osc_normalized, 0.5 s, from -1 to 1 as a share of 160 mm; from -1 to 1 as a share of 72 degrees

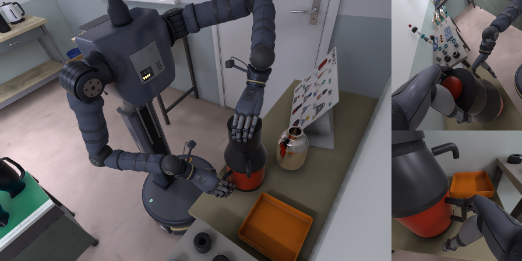R 445 -64 69, 14 65 -74, 98 -20 0, 93, tips 15 -7 124, 21 101 125, 4 101 125, -12 102 122, -28 101 104. L 491 35 303, 0 1 -100, -11 99 1, 96, tips 15 10 123, 21 -113 119, 4 -112 122, -13 -108 121, -28 -106 101. Camera 785 -453 860, -53 48 -70, 77 61 -17

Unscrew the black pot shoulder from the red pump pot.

[0.000, 0.001, 0.000, 0.000, 0.000, 0.000, -0.95, 0.000, 0.000, 0.000, 0.000, 0.000, 0.000, 0.000, 0.000, 0.000, 0.000, 0.000, 0.000, 0.000, 0.000, 0.000, -0.010, -0.005, -0.003, -0.001, -0.002, 0.440, -0.92, 0.000, 0.000, 0.000, 0.000, 0.000, 0.000, 0.000, 0.000, 0.000, 0.000, 0.000, 0.000, 0.000, 0.000, 0.000]
